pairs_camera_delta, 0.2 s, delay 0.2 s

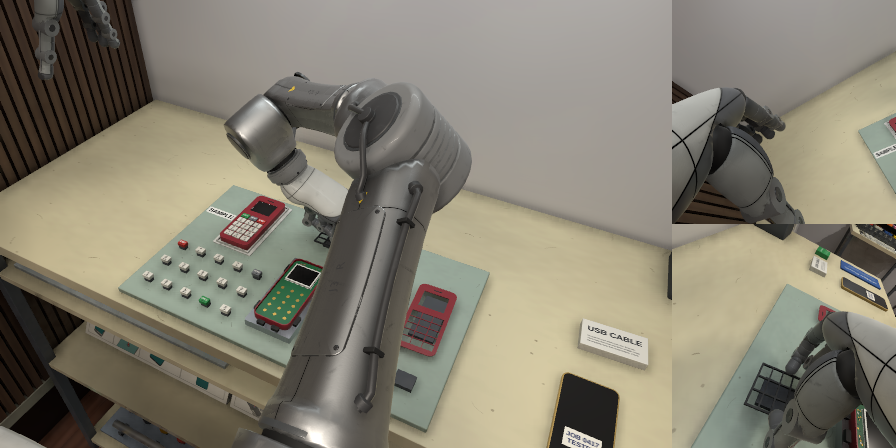R 1 17 905, 7 64 77, 88 33 -35, 27, tips 15 21 122, 17 80 123, 7 48 70, -11 46 62. L -357 -238 741, -2 76 64, -32 61 -73, 104, tips 9 10 133, 25 -112 135, 7 -113 135, -11 -113 131. Camera 628, 2 -76 -65

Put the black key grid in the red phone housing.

R: position x=-8 y=-6 z=-24 rotation rx=+2.2 ry=+0.9 rz=-1.0 grip=-15 thumb thumb_x=+0 thumb_y=+5 thumb_z=-1 index index_x=+0 index_y=-5 index_z=-1 middle middle_x=+0 middle_y=+0 middle_z=+0 ring ring_x=+0 ring_y=-1 ring_z=+1 | L: position x=+0 y=+0 z=+0
